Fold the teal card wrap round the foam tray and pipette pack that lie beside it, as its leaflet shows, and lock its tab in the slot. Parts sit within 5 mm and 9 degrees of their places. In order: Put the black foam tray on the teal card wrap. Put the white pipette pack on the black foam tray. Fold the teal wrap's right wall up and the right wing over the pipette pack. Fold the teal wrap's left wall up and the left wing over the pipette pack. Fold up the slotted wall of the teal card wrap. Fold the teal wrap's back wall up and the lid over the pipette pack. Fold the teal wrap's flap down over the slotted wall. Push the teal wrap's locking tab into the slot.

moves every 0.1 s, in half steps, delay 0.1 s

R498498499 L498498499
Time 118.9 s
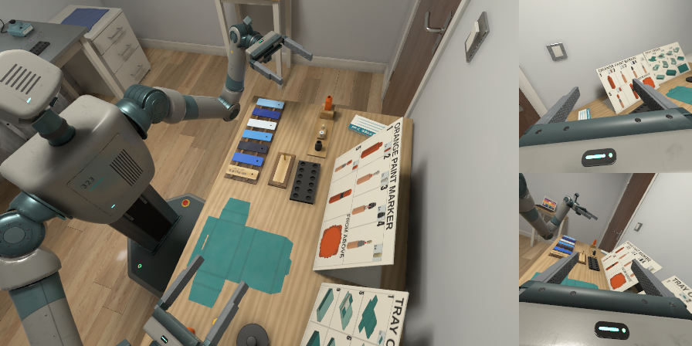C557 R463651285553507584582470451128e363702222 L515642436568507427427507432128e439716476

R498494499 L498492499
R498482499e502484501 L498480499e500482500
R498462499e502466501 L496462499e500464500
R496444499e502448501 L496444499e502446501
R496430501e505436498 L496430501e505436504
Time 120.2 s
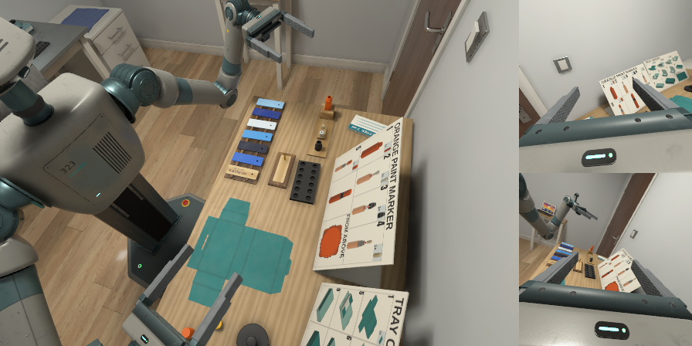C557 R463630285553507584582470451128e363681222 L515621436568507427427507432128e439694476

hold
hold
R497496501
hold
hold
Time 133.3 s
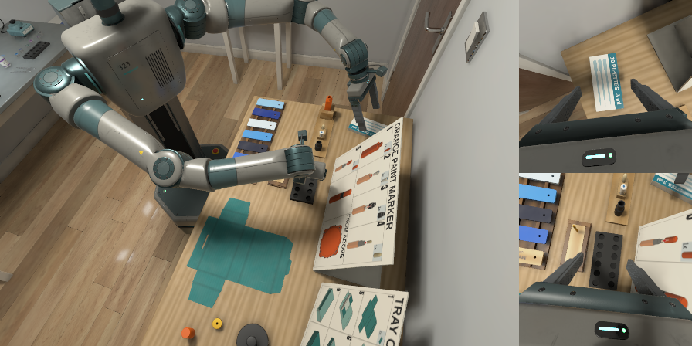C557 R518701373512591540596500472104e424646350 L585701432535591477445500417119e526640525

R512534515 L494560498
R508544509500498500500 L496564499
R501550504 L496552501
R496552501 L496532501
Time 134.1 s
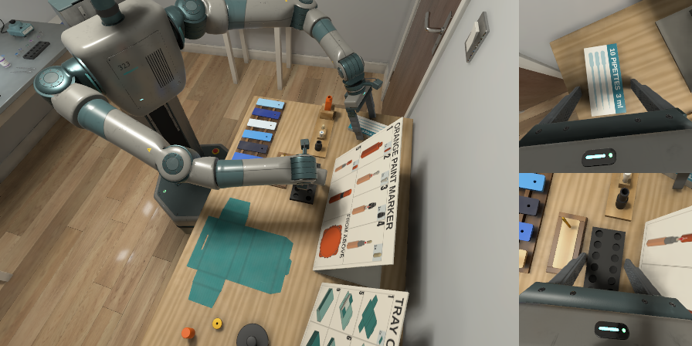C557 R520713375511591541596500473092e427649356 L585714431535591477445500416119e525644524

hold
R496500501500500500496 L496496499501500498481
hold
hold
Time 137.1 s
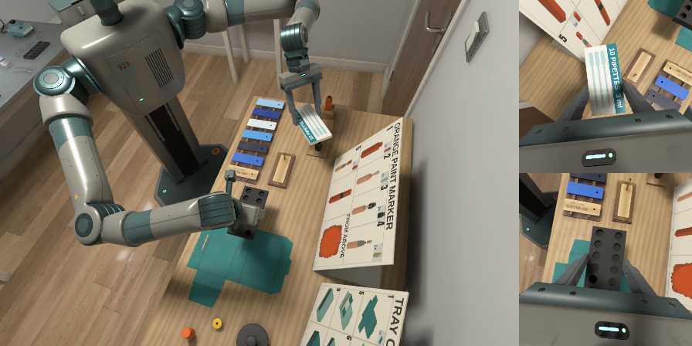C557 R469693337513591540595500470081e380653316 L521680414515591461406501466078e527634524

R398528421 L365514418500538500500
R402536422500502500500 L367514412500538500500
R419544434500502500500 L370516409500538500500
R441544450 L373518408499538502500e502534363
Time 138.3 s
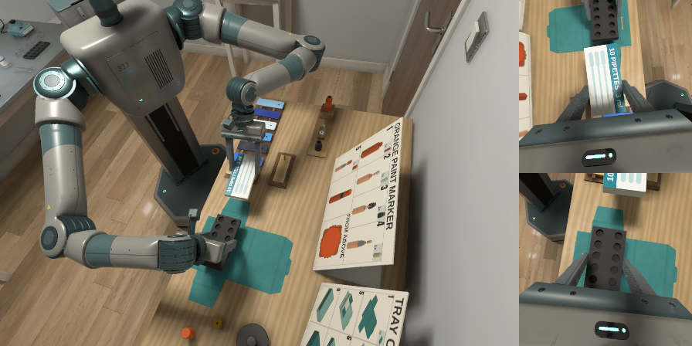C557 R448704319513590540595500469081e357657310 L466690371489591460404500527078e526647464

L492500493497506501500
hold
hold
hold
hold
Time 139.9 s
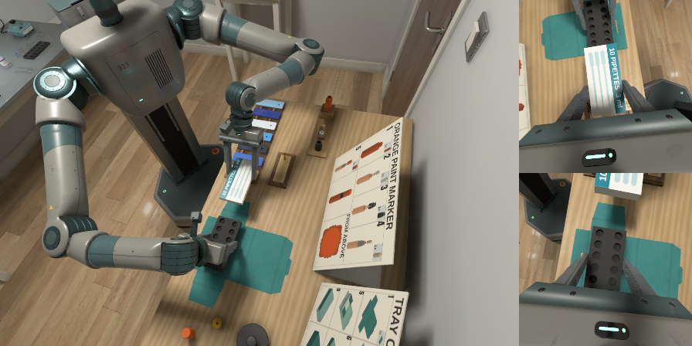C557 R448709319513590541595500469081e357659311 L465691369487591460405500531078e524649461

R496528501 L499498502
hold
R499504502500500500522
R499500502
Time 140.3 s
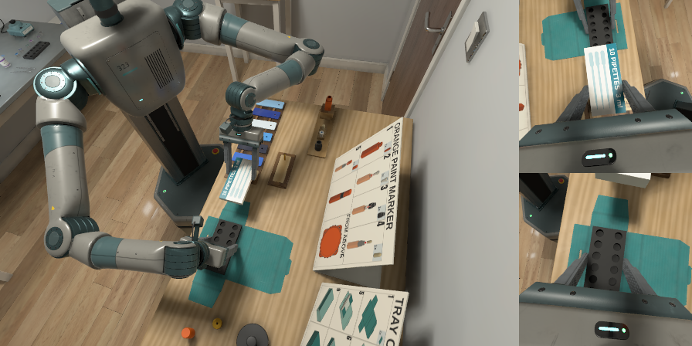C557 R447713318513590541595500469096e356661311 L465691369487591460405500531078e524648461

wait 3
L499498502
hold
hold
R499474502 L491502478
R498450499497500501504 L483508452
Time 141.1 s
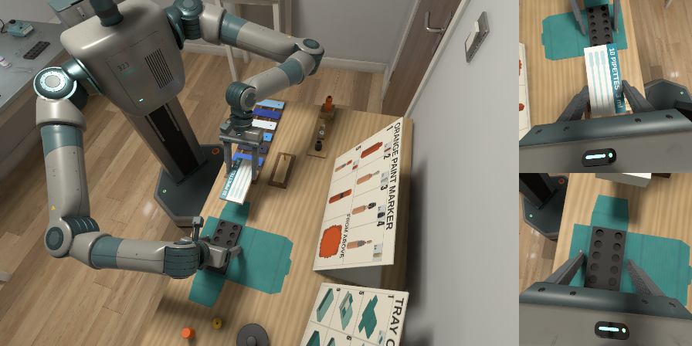C557 R447713318513590541595500469103e356661312 L465691369487591460405500531078e524649461

R494434485489500502500 L471512418
R488436468481500506500 L465514399
R477458437474500508500 L460514387
R470480409470500509500 L458512382
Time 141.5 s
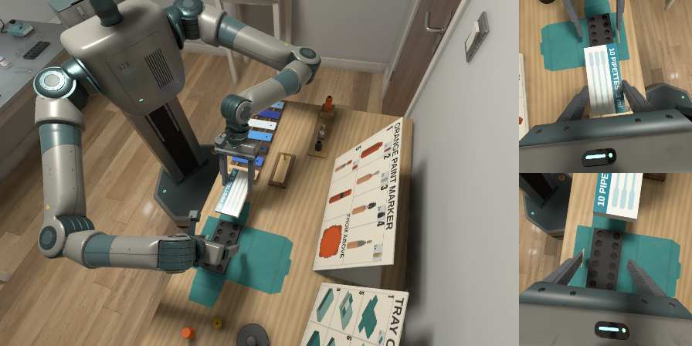C557 R446704314511594533595500469107e356655309 L460693354487591460405500531078e519650447

R462504390469500511500 L459512380
R460516381467500510500 L459512380
R459522378467500510500 L459514380
R459522380467500510500 L461518385498498499500
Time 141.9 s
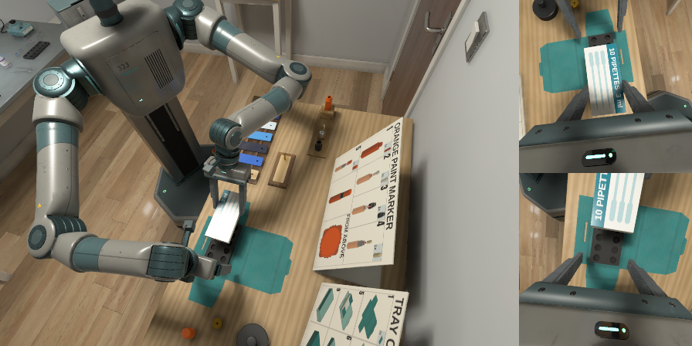C557 R440706296506598517595500469107e355650307 L453696335487591461405500531078e509650431

R465516393467500510500 L467524404
R471508412469500511500 L476528428
R483502445476500509500 L486522459
R490498473 L494512481
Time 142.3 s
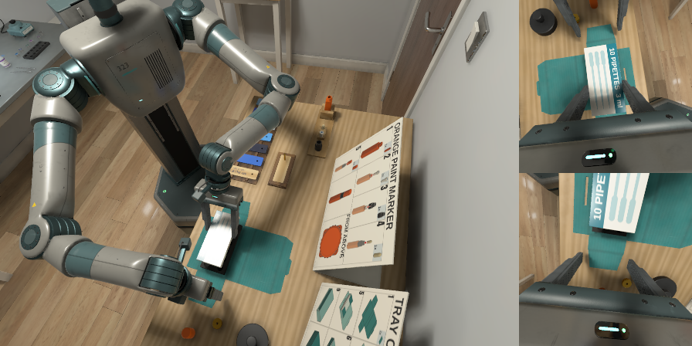C557 R435708281501600503595500469107e354648307 L449700322487591461405500531078e501651422

hold
hold
hold
L499516504
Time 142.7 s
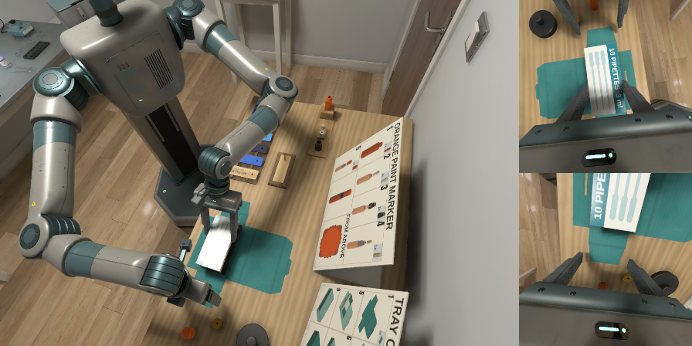C557 R434708279499600498595500469107e354647307 L448701321487591460405500530078e499652420

L499532504
L498546506
L498548506
L500538506
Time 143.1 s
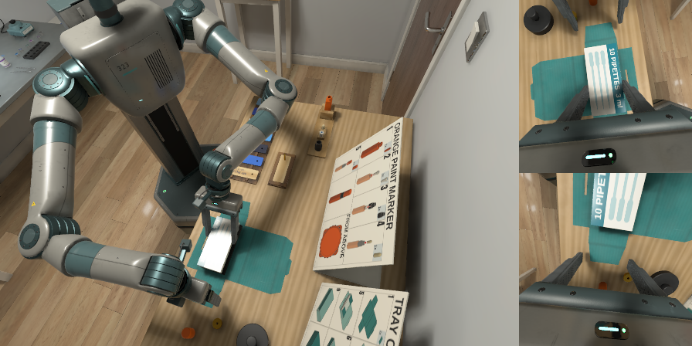C557 R434708279499600498595500469107e354647307 L448707321487591460405500530078e499655421

L501526504
L501516503
L499512502
L499510502
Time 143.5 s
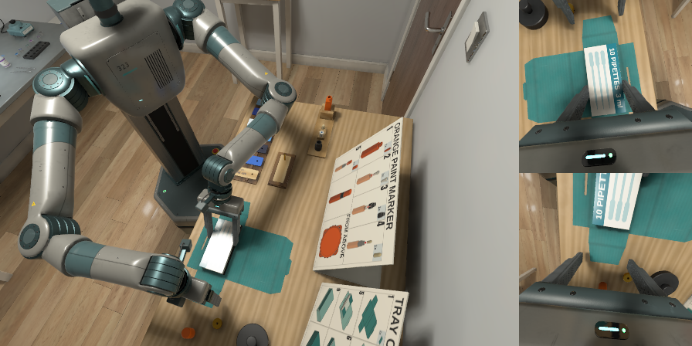C557 R434708279499600498595500469107e354647307 L448710321487591460405500530078e498657422

L499512504
L499514504
hold
hold
R499520497
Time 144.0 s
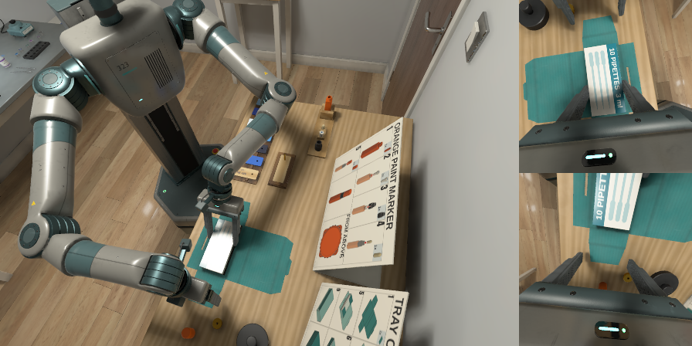C557 R434708279499600498595500469107e354647307 L448710321487590459405501530078e498658422

R499540497
R499548497
R500540500
hold
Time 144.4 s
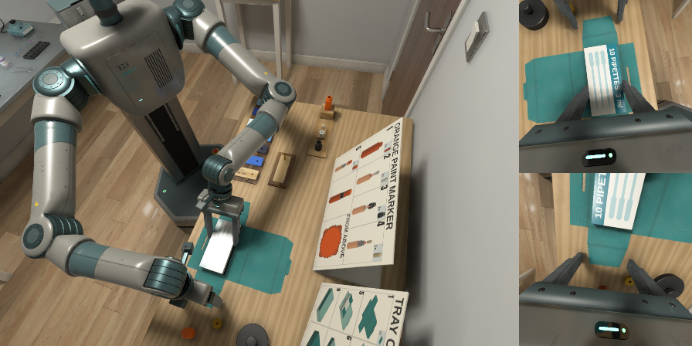C557 R434714279499600499595500469107e354650307 L448710321487590459405501530078e498658422

hold
hold
R500500500500500500494
hold
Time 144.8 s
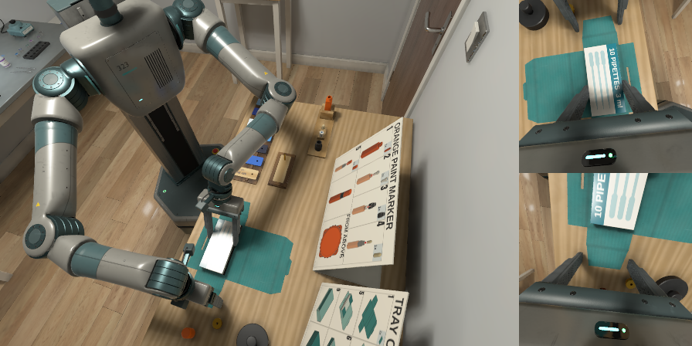C557 R434716279499600498595500469105e354650307 L448710321487590459405501530078e498658422

hold
hold
hold
R499500502500500500479
hold
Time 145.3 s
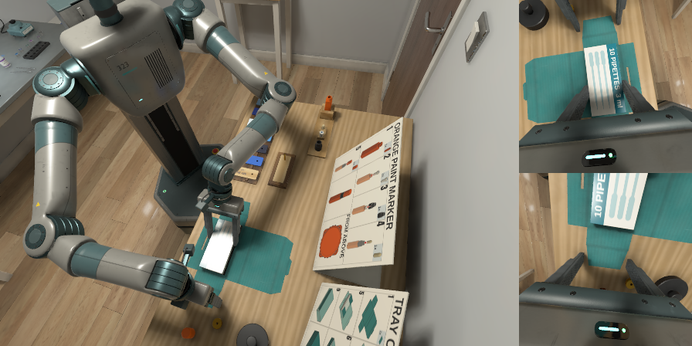C557 R434716279500600499595500469089e354650307 L448710321487590459405500530078e498658422

R501500504500500500500
hold
R500494506
R502484507
R503470510
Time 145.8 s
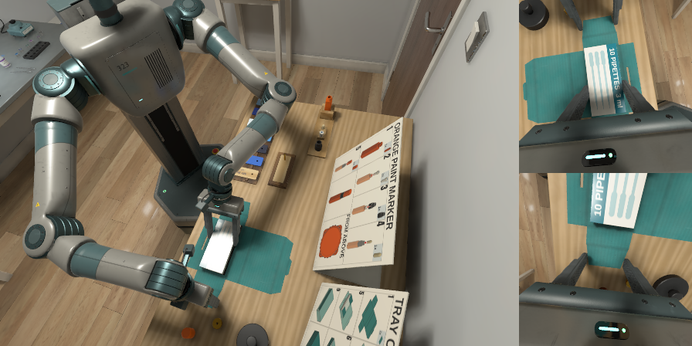C557 R434716278500600498595500469086e354650307 L448711321487590459405500530078e498658422

R503456516
R507450523
R510448533
R511456536
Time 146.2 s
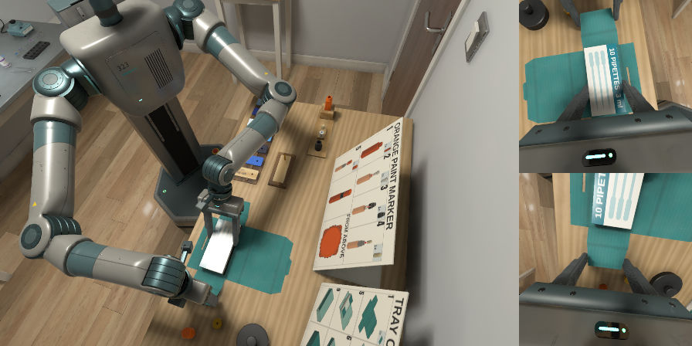C557 R434710279500600497595499469086e353648307 L448711321487590459405500530078e498658422

R509470530
R507484523
hold
hold
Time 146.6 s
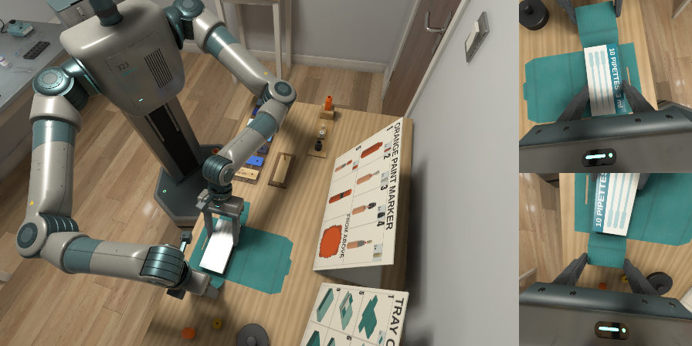C557 R435704283500600498595499469086e354646306 L448711321487590459405500530078e498658422

hold
hold
R501490504502500501516
R499480502502502501500
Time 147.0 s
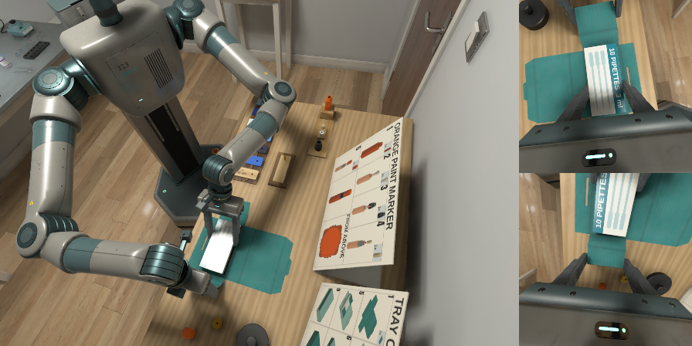C557 R435704283500600498595499469086e354646306 L448711321487590459405500530078e498658422

R496476501506514496500
R489476501510526491500
R484482503515538488500
R484486503515542486497e466518501
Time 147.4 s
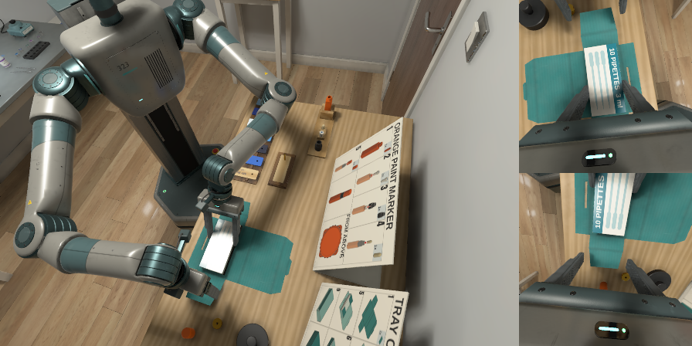C557 R435701283502600501592498461102e351645306 L448711321487590459405500530078e498658422

R484490503518544485507
R484492503516544484490
R482492502516544484495
R484494503516544484500
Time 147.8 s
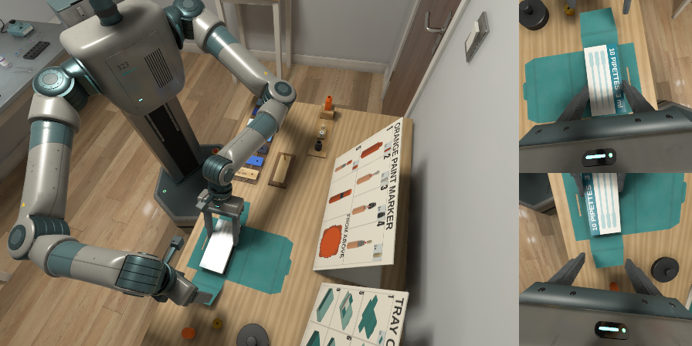C557 R432700283510599507582496442090e346647306 L448711321487590459405500530078e498658422

R482496502516544484494
R485500501518544485489
R485504501516544484500
R489508502516544484495
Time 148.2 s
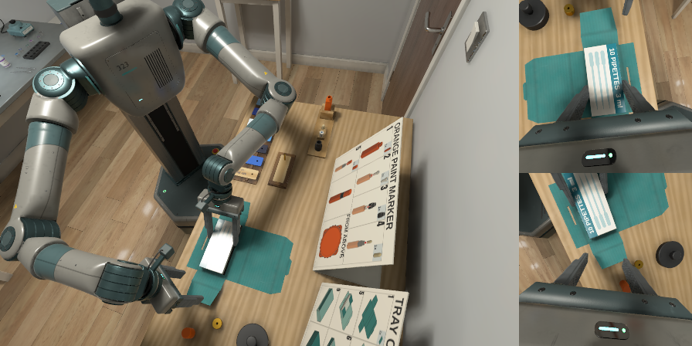C557 R429699284523597513563495422083e336651306 L448711321487590459405500530078e498658422

R491512501516544484500
R496516501517544482494
R500518500517544482500
R502520501516544484495
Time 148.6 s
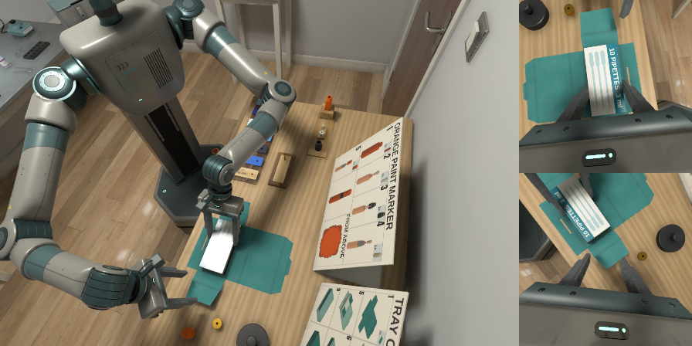C557 R428701283533593514544498410072e329653308 L448711321487590459405500530078e498658422

R504518501516544484500
R504518501516544484497
R504518499516544484500
R504518499516544484500
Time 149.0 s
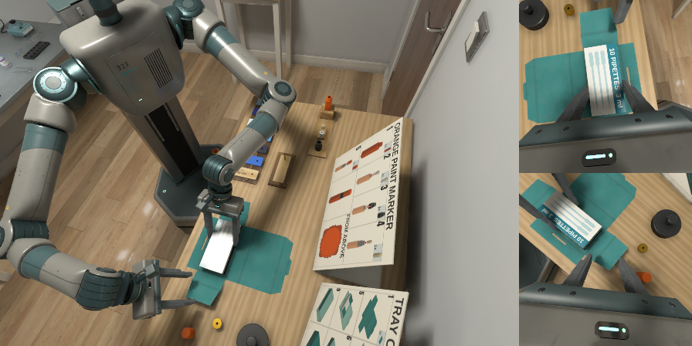C557 R428705283545588512518504402064e320658311 L448711321487590459405500530078e498658422

R504518499517544482500
R504518499517544482500
R505520498517544482500
R505518498516542484500
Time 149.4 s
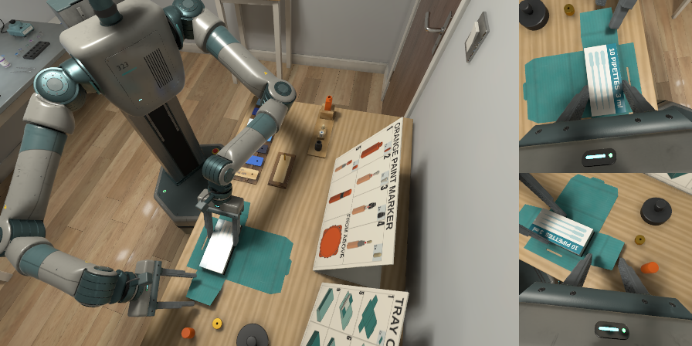C557 R429707283554584508498511401064e315661313 L448711321487590459405500530078e498658422

R503514499512530489500
hold
hold
hold
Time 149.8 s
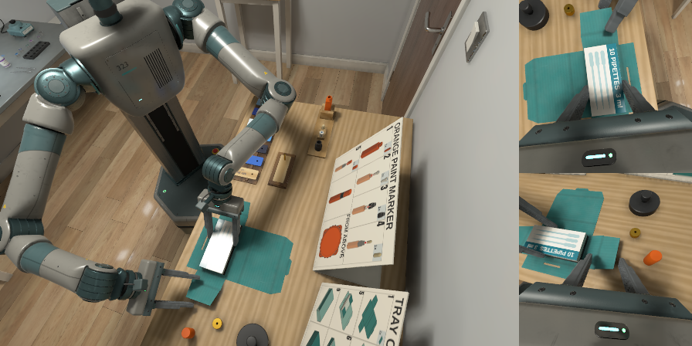C557 R429710282561579503480519404064e311664315 L448711321487590459405500530078e498658422

hold
R506496508504512495500
R507488515507524492492
R510464527507524492500
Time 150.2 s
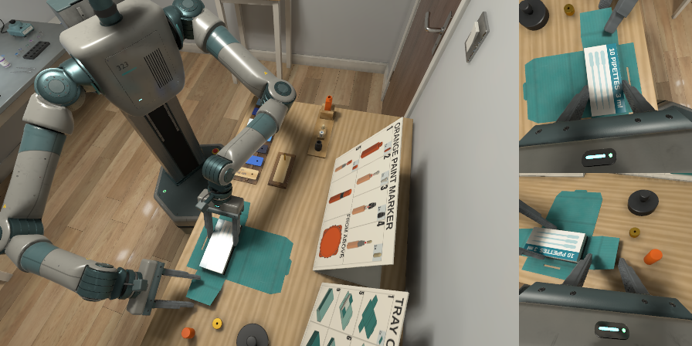C557 R430710283563578502476522405064e310664316 L448711321487590459405500530078e498658422

R512438534504516495480
R514426539496506499500
R516430546489500502500
R520448560483498507500
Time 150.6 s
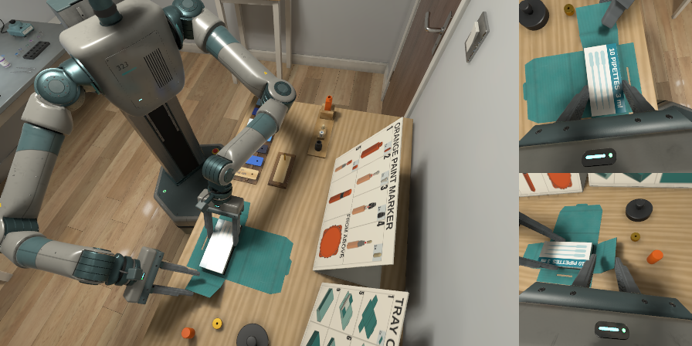C557 R431701288564577497469522408044e308662315 L448711321487590459405500530078e498658422

R523458569481500506500
R524474578480500508500
R524490578481500506500
R522504571484500505500
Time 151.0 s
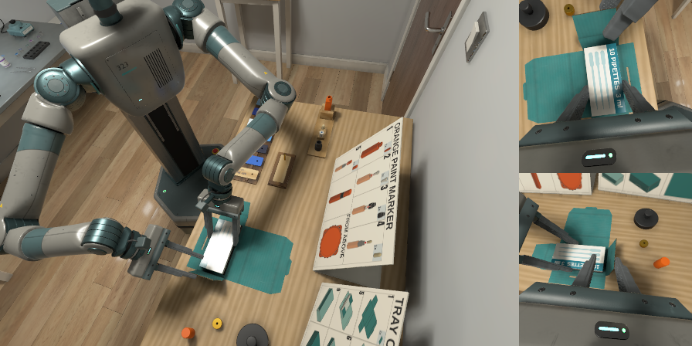C557 R435695300561579488469510406044e312662314 L448711321487590459405500530078e498658422

R521516562486500504500
R518526553
R515530543
R510534533
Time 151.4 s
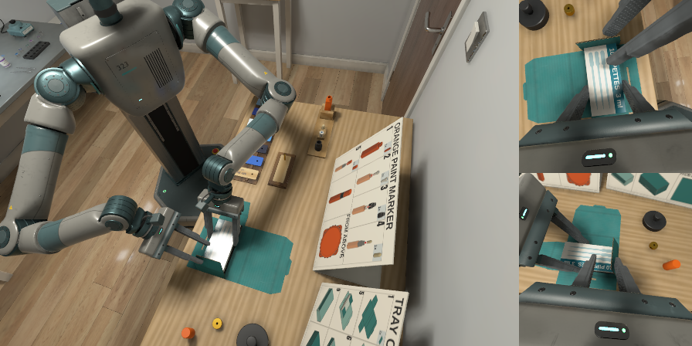C557 R438698307560579483468504405044e316665314 L448711321487590459405500530078e498658422

R507536523499498502500
R504538514497498503500
R502536507495498502500
R500532500495500502500
